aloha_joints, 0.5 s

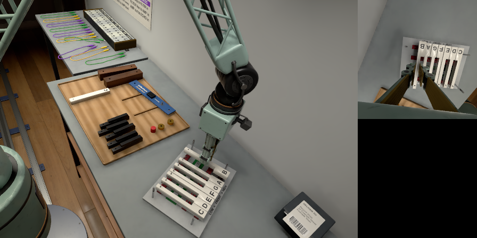R joints 31 31 114 0 35 -136, 613 -352 88, 0 0 -100, -97 -26 0, 11. Torso joints 25. Base. Camera 142 -604 732, 55 48 -69, 74 -66 13
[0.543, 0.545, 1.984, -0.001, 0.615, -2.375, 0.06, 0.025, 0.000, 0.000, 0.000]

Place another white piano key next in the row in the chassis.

[0.543, 0.557, 1.992, 0.000, 0.596, -2.375, 0.04, 0.025, 0.000, 0.000, 0.000]
